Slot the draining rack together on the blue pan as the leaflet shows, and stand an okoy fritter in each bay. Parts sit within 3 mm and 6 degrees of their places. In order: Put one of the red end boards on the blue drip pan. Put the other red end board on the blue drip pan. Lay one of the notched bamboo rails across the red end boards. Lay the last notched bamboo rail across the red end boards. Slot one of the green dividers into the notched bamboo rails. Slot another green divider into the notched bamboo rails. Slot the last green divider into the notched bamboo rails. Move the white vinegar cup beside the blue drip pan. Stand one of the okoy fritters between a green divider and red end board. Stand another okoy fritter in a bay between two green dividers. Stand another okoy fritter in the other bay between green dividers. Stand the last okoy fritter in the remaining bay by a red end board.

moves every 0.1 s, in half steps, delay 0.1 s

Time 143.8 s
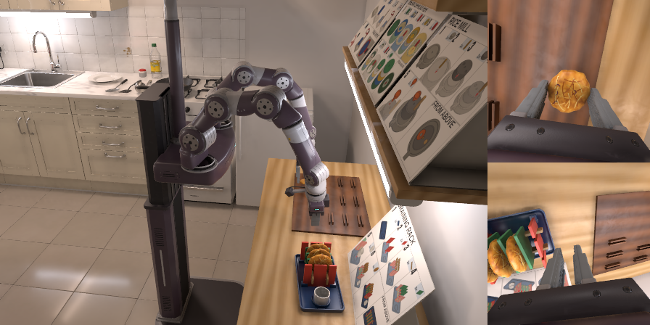C528 R564715544510596527502472596020e520603541 L573738644504596472402509516068e539620661

R494504616535500485500 L486480383461504495500
R494502616535500485500 L486478383461504495500
R494502616538500485500 L487478385459506494500
R494502610536500486500 L487478390461506492500
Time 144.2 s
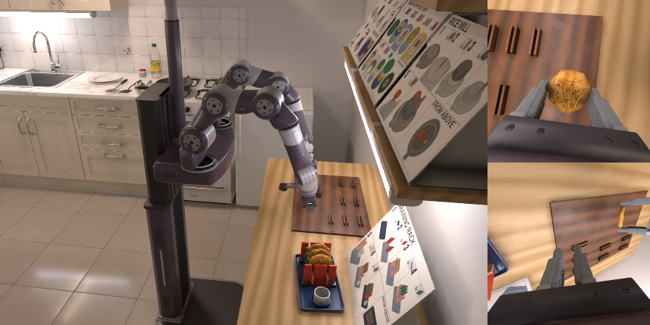C528 R564716570520584550498449586020e519606547 L570734619506584447403517516068e535622654

R496500600532500487500 L487480399465504494500
R495500575525500489500 L490484423473502494500
R495500548517500492500 L491488451482502498500
R496498525 L495492477
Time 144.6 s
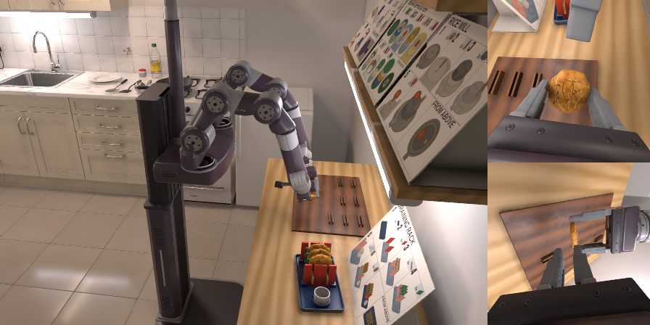C528 R563716587526572565494434575020e519612554 L568730601507572431404523514068e533627647

L497496494496500498500
L497498500
hold
hold
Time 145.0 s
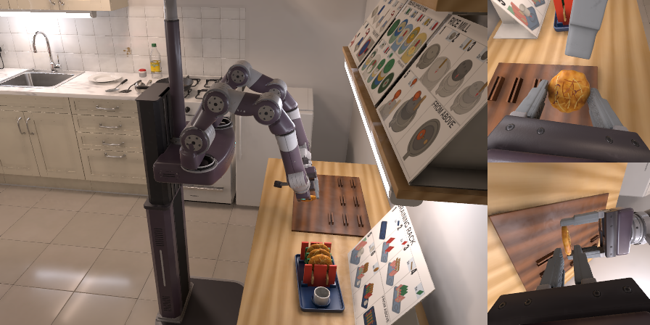C528 R563716590527569567493432573020e519613555 L568730598507569428404525514068e533628646

hold
R497500500
hold
hold
R497498500
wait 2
R499504501
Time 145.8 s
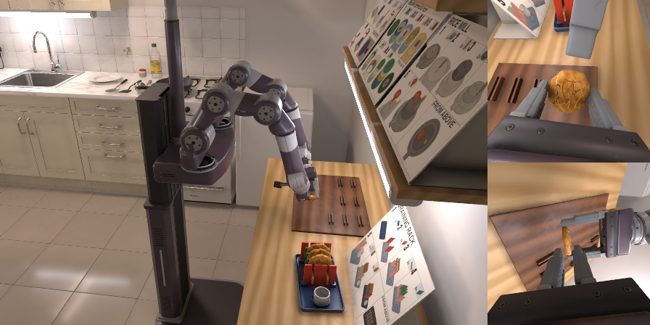C528 R563717590527569567493432573020e519613554 L568730598507569428404525514068e533628646

R501508504
R504514510
R506520516
R506524522
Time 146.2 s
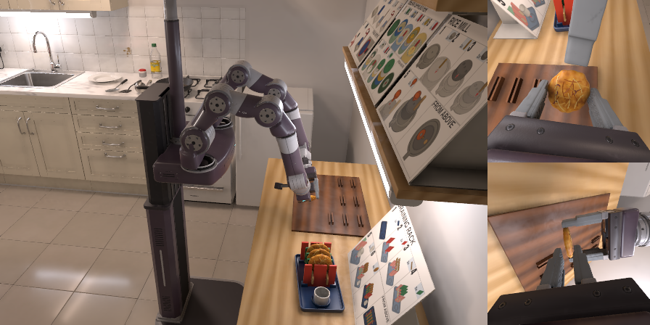C528 R564719592527569568493432573020e520615555 L568730598507569428404525514068e533628646

R507522523
R505516517
R501510510
R500504506
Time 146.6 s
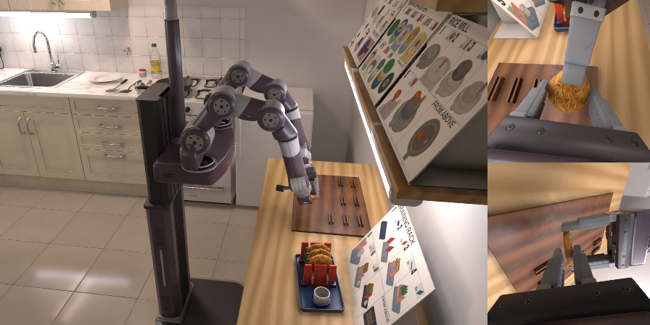C528 R565724596527569568493432573020e523620558 L568730598507569428404525514068e533628646

hold
hold
R497498500500500500490
hold
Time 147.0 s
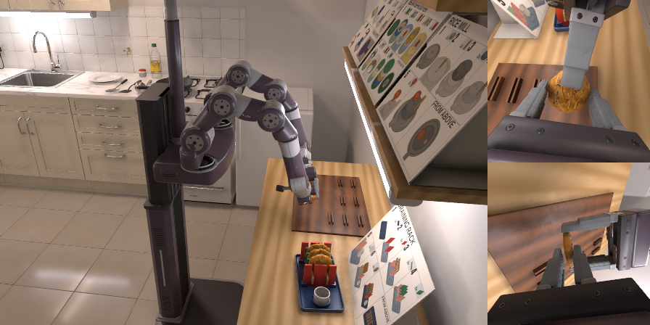C528 R566725596527569567493432573020e523621558 L568730598507569428404525514068e533628646

hold
hold
L499498501500500500524
hold
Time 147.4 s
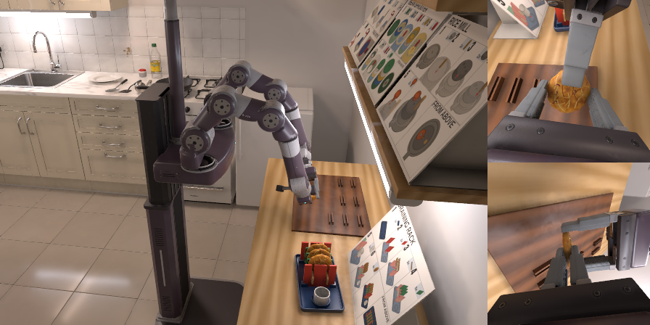C528 R566725596527569568493432573012e523621558 L568730598507569428404525514071e533628646

hold
hold
R499496499
R497492494 L499496511
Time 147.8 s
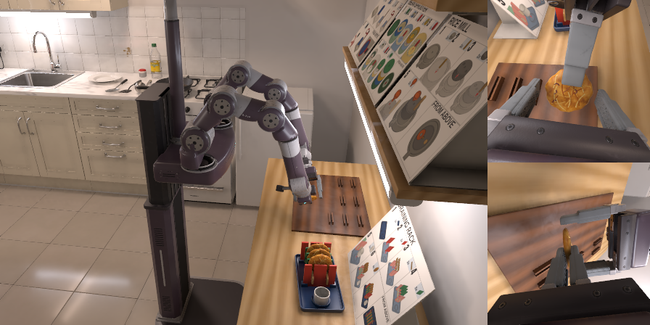C528 R566725596527569567493432573011e523621558 L568730598507569428404525514094e533628646

R494488487 L502492526
R490480474497500500500 L504486543
R491476457491500502500 L504482553
R495476437484500506500 L502486541
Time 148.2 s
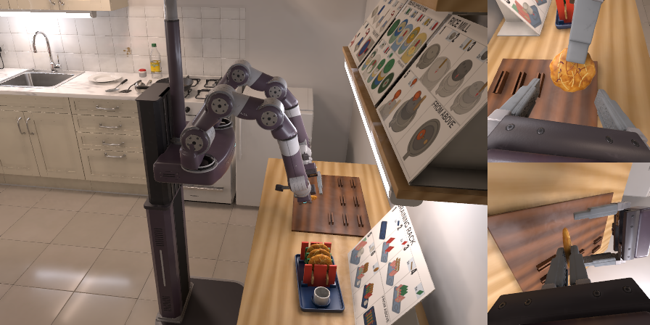C528 R564721592527570566493433574011e522618556 L569728605507568427404525514094e533626650

R498478421477500510500 L502492526
R499480409471500513500
R501482405468500513500 L500498503
R502482404468500513500
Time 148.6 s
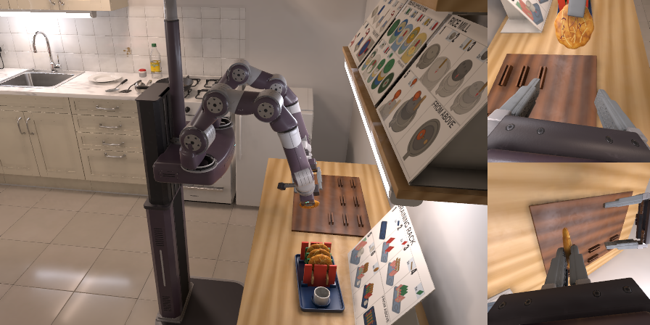C528 R564717574521582553498447584011e519609551 L570726610507568427404525514094e533625654

R501480402468500513500
R501480402468500513500 L497498500
R499480404468500513500
R501480402467500514500
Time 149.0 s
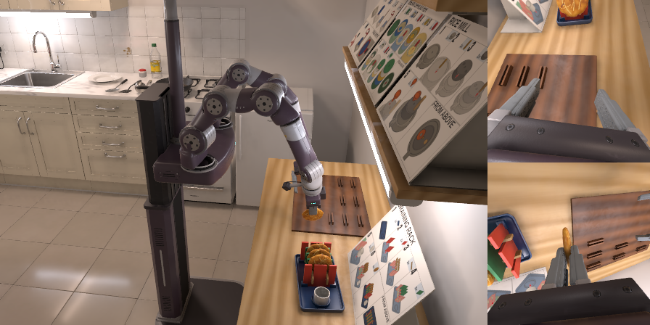C528 R564713553513594533502467594011e519602546 L570726610507569428404525514094e533625654

R502480404467500514500
R502482407467502511500
R500486414470502511500
R498490435478500509500
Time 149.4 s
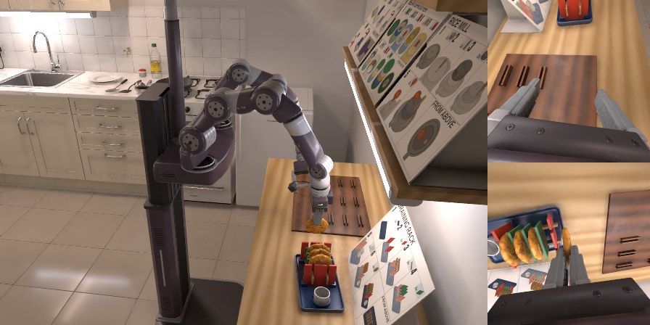C528 R565709532504599510504490599011e519600542 L570726610507569428404525514094e533624654

R498494459486500505500
R500496479491500502500
hold
R499498501497500500500
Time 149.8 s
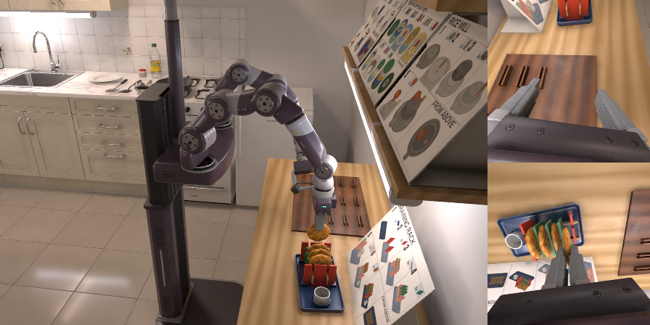C528 R565709524500600502504498600011e520601540 L570726610507569428404525514094e533624654

hold
hold
R497502500
R499508501
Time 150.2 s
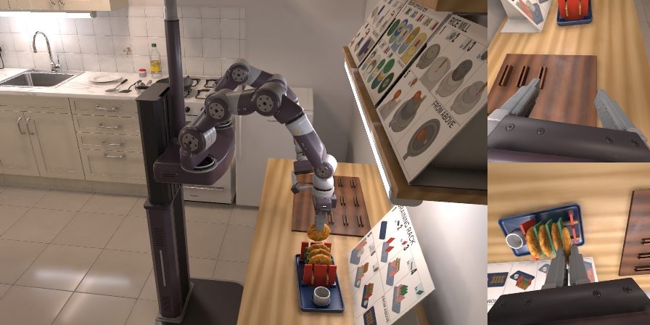C528 R565709524500600501505499600011e520600540 L570726610507569428404525514094e533624654

R497518503
R497526503499500501500
R499532501
R499536501
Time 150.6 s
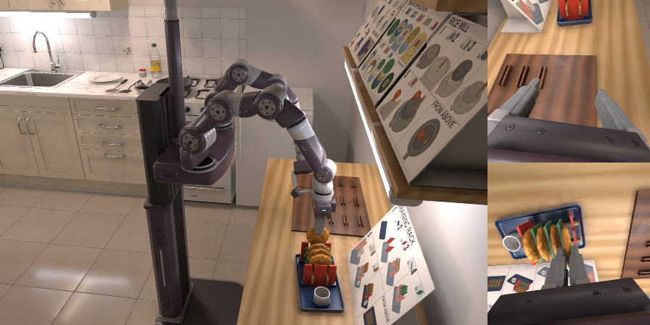C528 R565714524499600500504500600011e521603540 L570726610507569428404525514094e533624654

R499536501
R499532501
R497524500
R497518500
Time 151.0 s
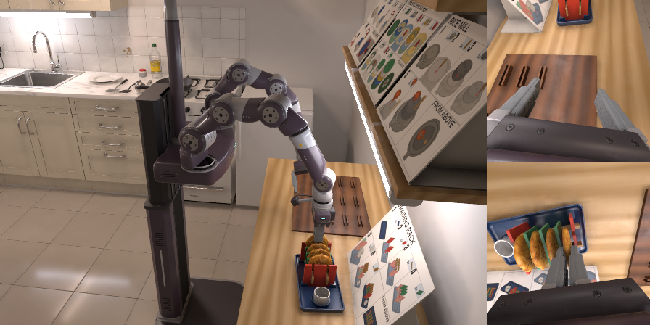C528 R565721524499600500504500600011e524609539 L570726610507569428404525514094e533624654

R499512501
R499506501500500500505
hold
hold
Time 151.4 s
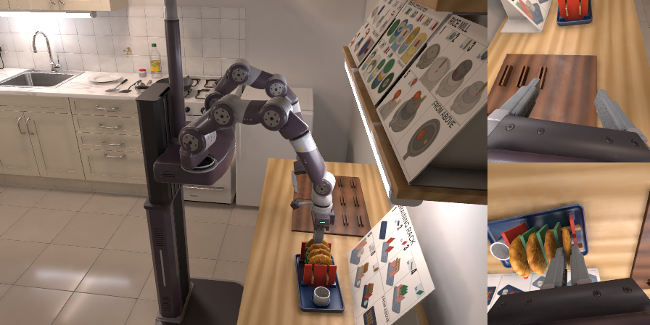C528 R565724524499600500504500600016e525612539 L570726610507569428404525514094e533624654

hold
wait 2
R499490501
R499480501
R499464501
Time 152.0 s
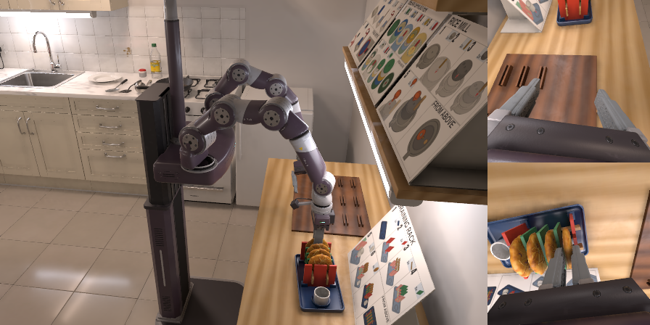C528 R565724524499600500504500600016e525611539 L570726610507569428404525514094e533624654

R497450503500500500540
R498440513500500500540
R502436523500500500540
R504434537501500501540
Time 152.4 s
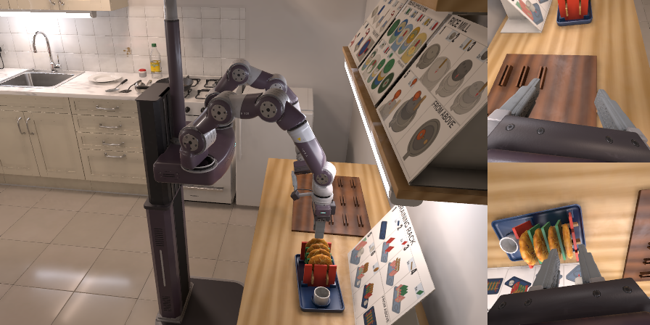C528 R565714525500600500504500600049e522604541 L570726610507569428404525514094e533624654

R505436547501498501536
R502450541
R501468528500500500500
R501484516
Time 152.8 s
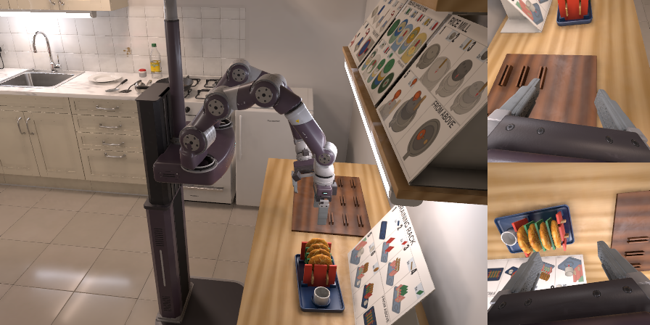C528 R566701534499600500504500600094e518595547 L570726610507569428404525514094e533625654

hold
hold
hold
hold
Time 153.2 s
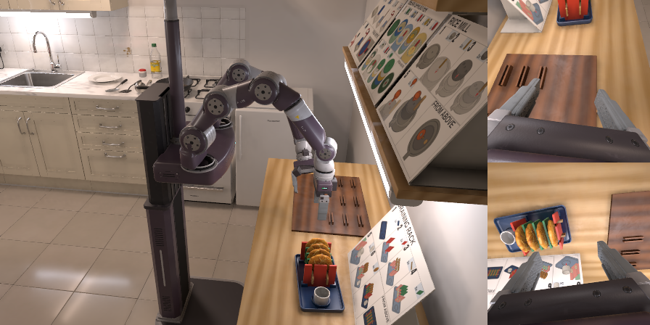C528 R566699536499600500504500600094e517594548 L570726610507569428404525514094e533625654

hold
hold
hold
hold
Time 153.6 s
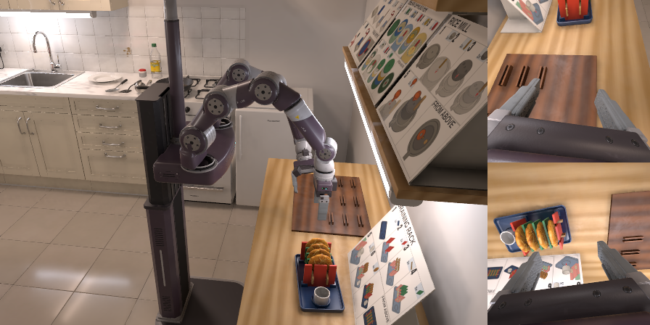C528 R566699536499600500504500600094e517594548 L570726610507569428404525514094e533624654

hold
hold
hold
hold
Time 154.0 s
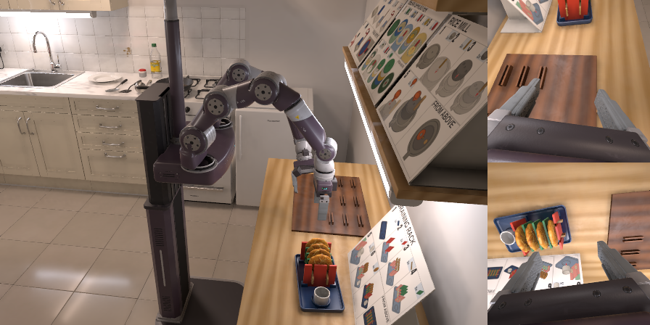C528 R566699535499600500504500600094e517594548 L570726610507569428404525514094e533624654

done
